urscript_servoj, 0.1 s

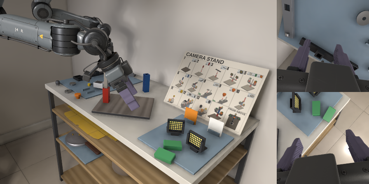R joints -30 -8 20 119 -25 -55 4, 349 -311 221, 53 0 -85, 0 -100 0, 94. L joints -30 7 28 102 -27 -70 -24, 219 467 126, 3 19 -98, -50 -85 -18, 52. Torso joints 705. Base. Camera 310 -936 511, 8 92 -39, 100 -7 4
servoj([-0.5165, -0.1408, 0.3537, 2.0782, -0.4389, -0.9674, 0.0731]) # right
rq_move(0) # right
servoj([-0.5175, 0.1266, 0.4800, 1.7774, -0.4777, -1.2178, -0.4254]) # left
rq_move(114) # left
set_torso([0.705])
set_base([0.000, 0.000, 0.0000])

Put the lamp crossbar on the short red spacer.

servoj([-0.3329, 0.1529, 0.6671, 1.5459, -0.6583, -1.2158, -0.5017]) # left
